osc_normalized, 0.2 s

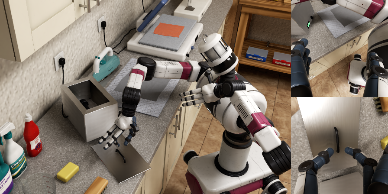R 714 23 84, 25 15 -96, 95 17 28, 23, tips 0 -22 145, 23 101 131, 0 19 147, -23 101 130. L 360 37 261, 19 -76 -62, -98 -17 -9, 126, tips 0 76 145, 23 -74 147, 0 -74 147, -23 -74 147. Camera 1127 1151 1236, -34 -73 -60, -92 40 3

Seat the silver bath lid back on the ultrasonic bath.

[0.020, 0.009, -0.147, 0.000, 0.000, 0.000, 0.63, 0.000, 0.000, 0.000, 0.000, 0.000, 0.000, 0.000, 0.000, 0.000, 0.000, 0.000, 0.000, 0.000, 0.000, 0.000, 0.000, 0.000, 0.000, -1.00, 0.000, 0.000, 0.000, 0.000, 0.000, 0.000, 0.000, 0.000, 0.000, 0.000, 0.000, 0.000]
